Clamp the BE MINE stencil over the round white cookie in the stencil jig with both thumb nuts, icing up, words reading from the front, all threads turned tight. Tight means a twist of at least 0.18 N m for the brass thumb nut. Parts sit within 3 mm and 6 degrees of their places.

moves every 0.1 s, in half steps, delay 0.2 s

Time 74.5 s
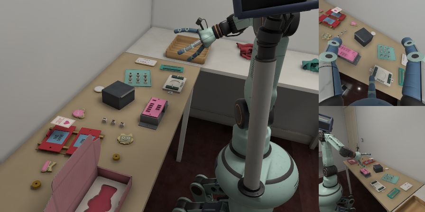C535 R537612524416554508519515597142t500418647i571541647m429541647e590550437

hold
B502502503
B506508509
B512516517
B518524525
B522529532
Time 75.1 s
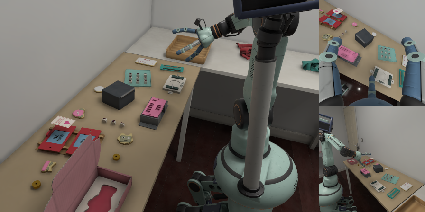C535 R534612523416554506517515597142t500418647i571541647m429541647e588550437

B523532535
B523533535
B522530533
B520526530
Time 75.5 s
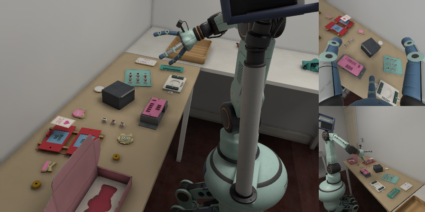C535 R513612509416554498508515599142t500418647i571541647m429541647e577550430

B515521523
B510513514
B504505506
hold
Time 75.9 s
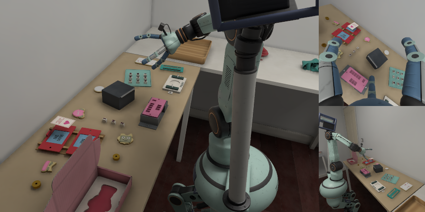C535 R497613496416554492500515599142t500418647i571541647m429541647e566550422

hold
hold
hold
hold
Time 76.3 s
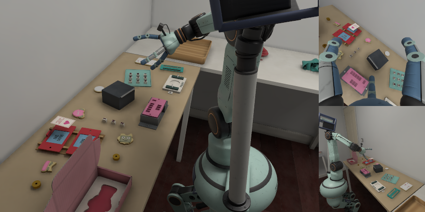C535 R497612496416554491499515599142t500418647i571541647m429541647e565550421

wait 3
Rt500502500i499499500m501499500
R497502503500498500500t500507502i491495503m509495503
R492506507499496498500t500504500i496498500m504498500
R480512515498492496500t500504499i497498499m503498499
